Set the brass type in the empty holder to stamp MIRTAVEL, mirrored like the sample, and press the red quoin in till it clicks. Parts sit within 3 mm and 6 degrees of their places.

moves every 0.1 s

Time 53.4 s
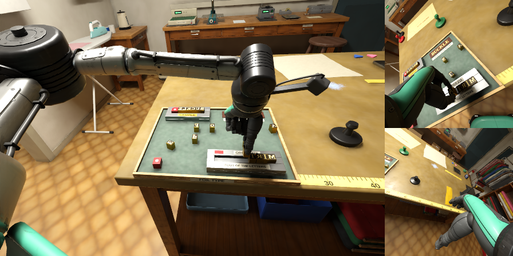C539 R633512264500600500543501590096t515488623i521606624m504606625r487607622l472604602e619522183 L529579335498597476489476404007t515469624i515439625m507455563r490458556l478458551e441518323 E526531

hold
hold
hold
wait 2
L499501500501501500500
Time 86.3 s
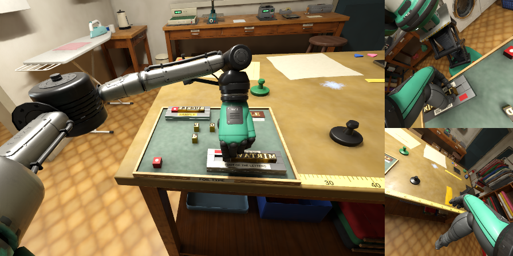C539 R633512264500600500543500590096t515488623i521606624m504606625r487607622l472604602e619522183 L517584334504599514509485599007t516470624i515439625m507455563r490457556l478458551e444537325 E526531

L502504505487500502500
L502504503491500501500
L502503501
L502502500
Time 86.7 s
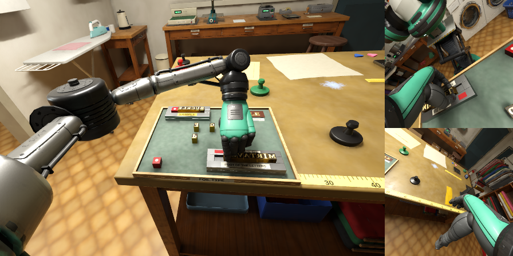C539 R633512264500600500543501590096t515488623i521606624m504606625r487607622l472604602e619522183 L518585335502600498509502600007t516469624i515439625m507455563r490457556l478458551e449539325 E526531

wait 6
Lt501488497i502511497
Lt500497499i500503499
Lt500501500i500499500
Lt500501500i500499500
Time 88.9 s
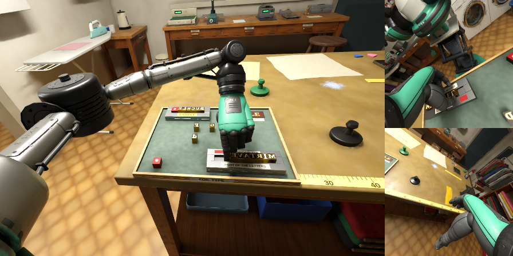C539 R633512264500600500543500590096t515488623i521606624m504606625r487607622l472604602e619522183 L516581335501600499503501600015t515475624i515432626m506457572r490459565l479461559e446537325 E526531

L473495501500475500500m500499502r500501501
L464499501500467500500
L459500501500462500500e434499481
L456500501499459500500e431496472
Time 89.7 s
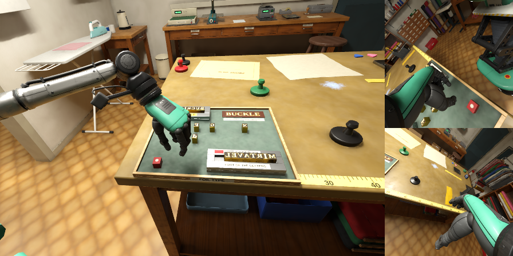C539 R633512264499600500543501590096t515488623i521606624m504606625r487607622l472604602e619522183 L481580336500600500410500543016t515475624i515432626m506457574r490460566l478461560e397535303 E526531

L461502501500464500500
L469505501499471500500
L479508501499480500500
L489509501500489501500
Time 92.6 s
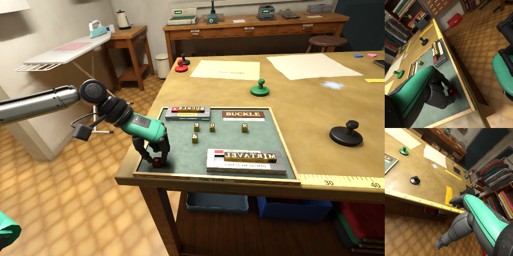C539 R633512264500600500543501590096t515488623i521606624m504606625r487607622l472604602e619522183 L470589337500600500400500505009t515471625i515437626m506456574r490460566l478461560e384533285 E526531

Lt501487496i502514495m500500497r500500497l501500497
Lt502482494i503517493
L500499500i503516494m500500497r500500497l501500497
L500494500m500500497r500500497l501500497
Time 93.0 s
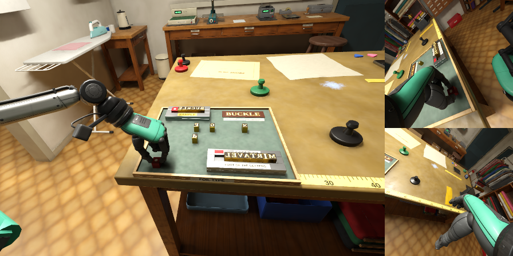C539 R633512264500600500543501590096t515488623i521606624m504606625r487607622l472604602e619522183 L470589337500600500400500505007t515470624i516439625m506456571r490460563l479461557e384533285 E526531

L500488500m500500497r500500497
L501481499500501500500m500500497r500500497l500500498
L503477499500504500500
L510479499500511502500m500500497r500499498l500499498
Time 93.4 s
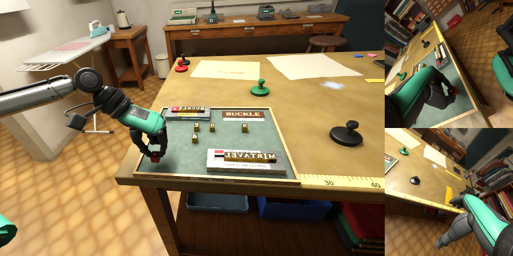C539 R633512264500600500543501590096t515488623i521606624m504606625r487607622l472604602e619522183 L470583337500600500400500506007t515470624i516439625m507456568r491460559l479461554e384532286 E526531

L518484500501519503500
L527491500501530504500m500500497r499499498
L534497499502538505500e538505548
L538500497503542506500m500499498r500499499l500499499e549502550
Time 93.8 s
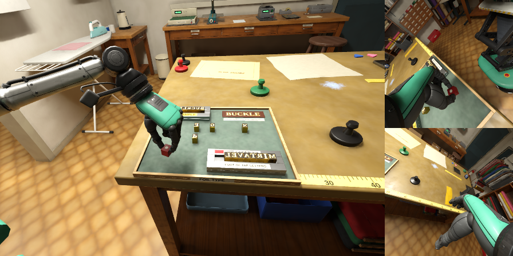C539 R633512264500600500543500590096t515488623i521606624m504606625r487607622l472604602e619522183 L479577336496600502408495540007t515470624i516439625m507456564r490460557l479460552e396535302 E526531

L539499497505544506500e555501546
L540500497506545505500e557501539
L539500497506544503500r499499499l500499499e556500531
L537499497506542502500e555498524
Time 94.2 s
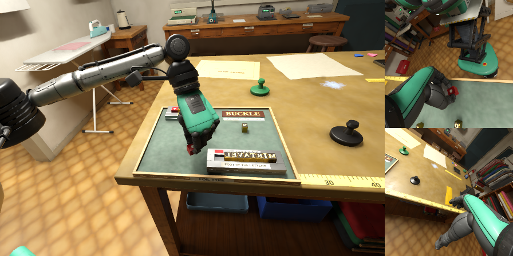C539 R633511264500600500543501590096t515488623i521606624m504606625r487607622l472604602e619522183 L496577336493599514453485587007t515470624i516439625m507455563r490459557l479459551e419535319 E526531

L534500497506540502500e549497517
L527502497505532501500
L519503498504523500500
L510503499502513499500
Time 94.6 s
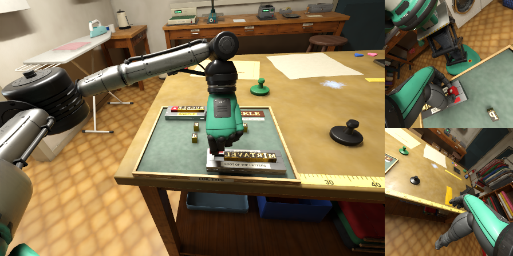C539 R633511264500600500543501590096t515488623i521606624m504606625r487607622l472604602e619522183 L510578335502597523507477597007t515469624i516439625m507455563r490458556l478458551e436534324 E526531

L504503500501505499500
hold
hold
hold
L500499500500500500500
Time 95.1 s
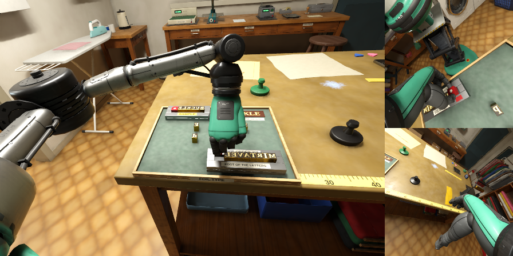C539 R633511264500600500543501590096t515488623i521606624m504606625r487607622l472604602e619522183 L511579335504597524511476596007t515469624i516439625m507455563r490458556l478458551e438534324 E526531

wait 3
L500501499
L501503499499499500500
L501505499498499499500
L501505499498499499500
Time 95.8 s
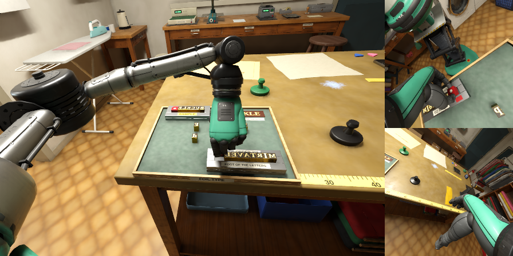C539 R633511264500600500543501590096t515488623i521606624m504606625r487607622l472604602e619522183 L512580335504597523510477597007t515469624i516439625m507455563r490458556l478458551e438535324 E526531

L501505500498498499500
L502505499t503483495i502516495r500499500
L502505499
L502504499
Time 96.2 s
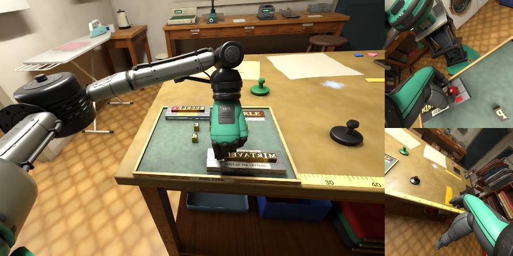C539 R633511264500600500543501590096t515488623i521606624m504606625r487607622l472604602e619522183 L513582334504598521508479597007t516469624i516439626m507455563r490458556l478458551e438536324 E526531

L502502500
L502502500
L501504500
L500504498
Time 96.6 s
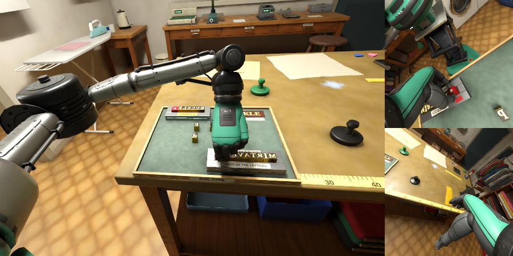C539 R633511264500600500543500590096t515488623i521606624m504606625r487607622l472604602e619522183 L513583334504598521508479597007t516469624i516439626m507455563r490457556l478458551e439537324 E526531

L500502497
L500500498499500500500
L500500499498500500500
L500501501493500501500
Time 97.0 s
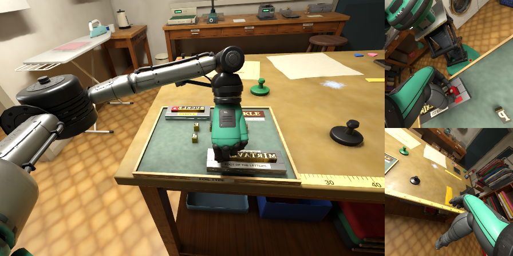C539 R633511264500600500543501590096t515488623i521606624m504606625r487607622l472604602e619522183 L513584334504598520508479597007t516470624i516439626m507455563r490457556l478458551e438537324 E526531

L500501503487501501500
L500503504485501502500
L501504504486500502500e515504501
L500503503490500501500
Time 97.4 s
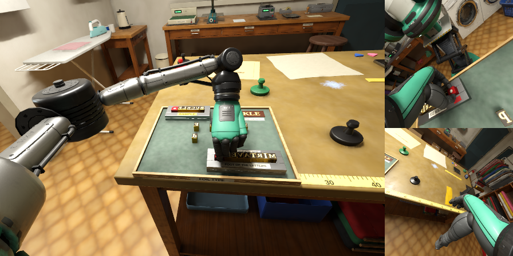C539 R633511264500600500543501590096t515488623i521606624m504606625r487607622l472604602e619522183 L513585335502600501509499600007t516470624i516439626m507455563r490457556l478458551e444539325 E526531

hold
hold
hold
Lt500485495i502514495
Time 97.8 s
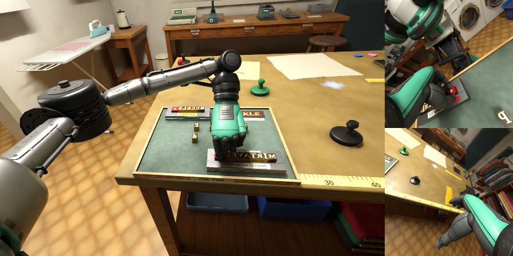C539 R633511264500600500543501590096t515488623i521606624m504606625r487607622l472604602e619522183 L513586335502600497510503600007t516470624i516439626m507455563r490457556l478458551e445540325 E526531

L500500499t500494498i501506498
Lt500501500i500499500
hold
Lt501501500i500498500
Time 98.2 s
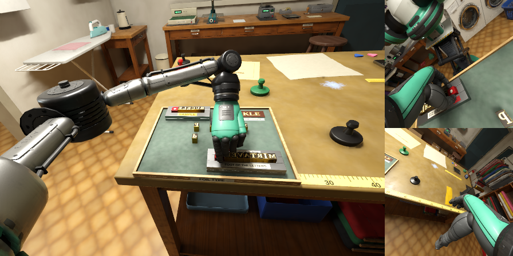C539 R633511264500600500543501590096t515488623i521606624m504606625r487607622l472604602e619522183 L513586335502600497510503600010t516472624i516438626m507455563r490457556l478458551e445540325 E526531

Lt500502500i499498500
L500500500t500504500i500495500
Lt499504500i499495500m500499504r500501504l500501501
Lt499502500i500496500m500500505l501502505
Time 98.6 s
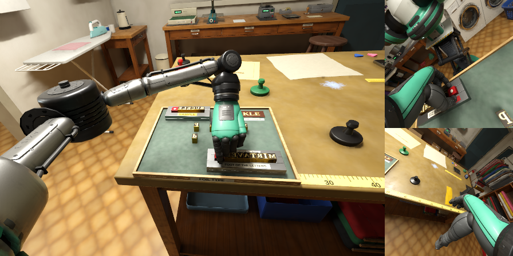C539 R633511264500600500543501590096t515488623i521606624m504606625r487607622l472604602e619522183 L513586335502600497510503600016t516475624i515433626m507455564r490458557l478459551e445540325 E526531

Lt499500500m500501504r500502507l500501504
Lm500502507l501501506
L500496500501501501500r500501505
L500491500503502502500m499500505r500500502l501501504
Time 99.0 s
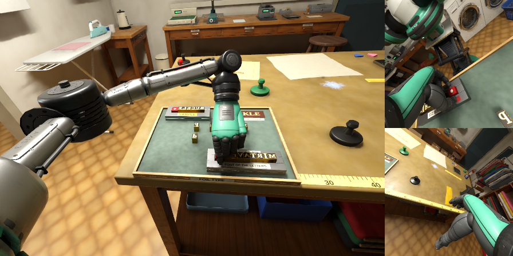C539 R633511264500600500543501590096t515488623i521606624m504606625r487607622l472604602e619522183 L513586335502600497510503599016t515476624i515431626m507457571r490460564l479460557e445540325 E526531

L500489502503502502500r500500502l500500502
L500490505l500500501e504490501
L500494509e505489501
L500498512e506492500
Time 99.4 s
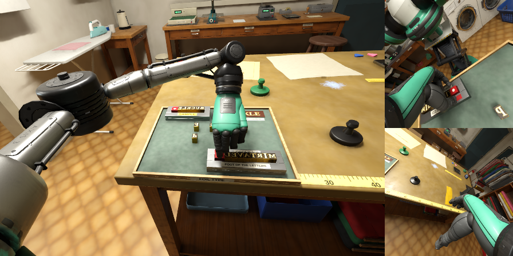C539 R633511264500600500543501590096t515488623i521606624m504606625r487607622l472604602e619522183 L513582337500600500512500599017t515475624i515431626m506457574r490460566l479461560e447536325 E526531

L500502510e505496500
L500503507
L500505504
L500505501
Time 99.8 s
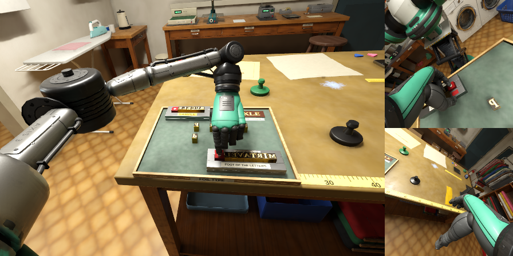C539 R633512264500600500543501590096t515488623i521606624m504606625r487607622l472604602e619522183 L513583341499600500512500599017t515475624i515431626m506457574r490460566l479461560e448535325 E526531

L500506500
L500506500
L500508500
L500510501
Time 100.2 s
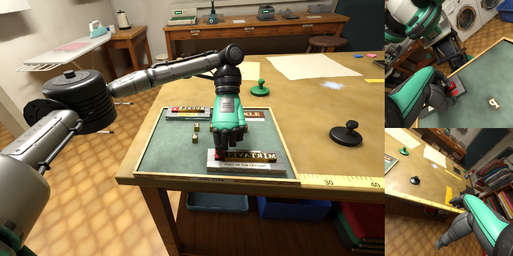C539 R633511264500600500543500590096t515488623i521606624m504606625r487607622l472604602e619522184 L513584341500600500512500599016t515475624i516433625m506457574r490460566l479461560e449536326 E526531

L500512502
L500512502i499498500
L500512502i499498501
L500512502i499497501
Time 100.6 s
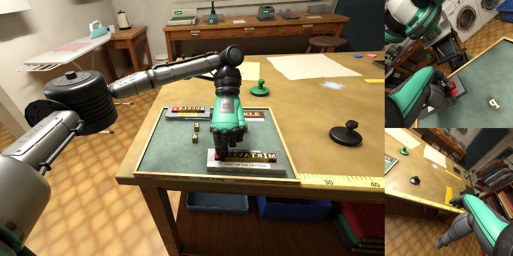C539 R633512264500600500543500590096t515488623i521606624m504606625r487607622l472604602e619522184 L513584341500600499512501599015t515475624i516434624m506456574r490460566l479461560e449536326 E526531

hold
hold
L500491502t500505500i498490502
L498469502t500511500i498482502e496480500
L490448503t500515500i499481500e491466499
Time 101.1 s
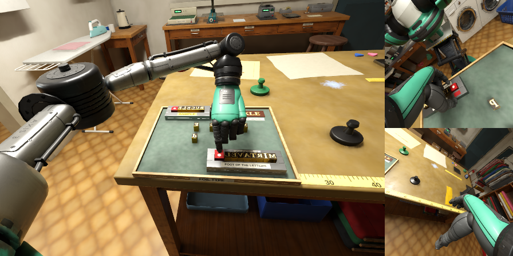C539 R633511264500600499543501590096t515488623i521606624m504606625r487607622l472604602e619522183 L512576341499600499512501599030t515483625i514420626m506456574r490460566l479461560e448533325 E526531

L477441503t500517500i501485499e482462496
L461449505t500515500i501489499e473464494
L449463509e464462489
Re499499499 L446480512e463469486
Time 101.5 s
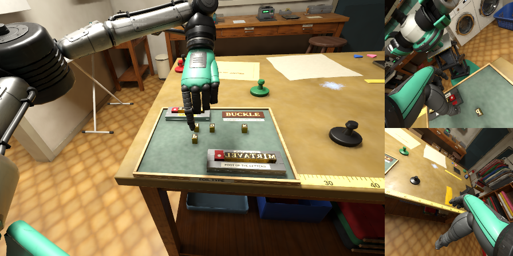C539 R633512264500600500543500590096t515488623i521606624m504606625r487607622l472604602e619523183 L495557345500600501512499599053t515500625i515406625m506456574r490460566l479461560e437517323 E526531

L449494512e467479486
L463501509e477488489
L478499505e488491493
L490500502
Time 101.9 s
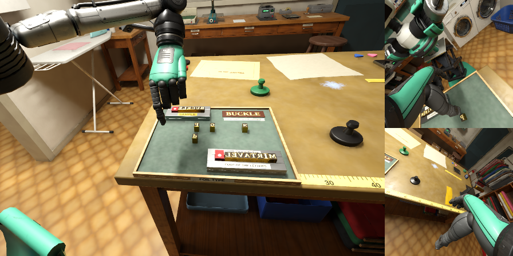C539 R633511264500600500543501590096t515488623i521606624m504606625r487607622l472604602e619522183 L481556347500600500512500599054t515500625i515406625m506456574r490460566l479461560e427510318 E526531

hold
hold
L500500500
hold
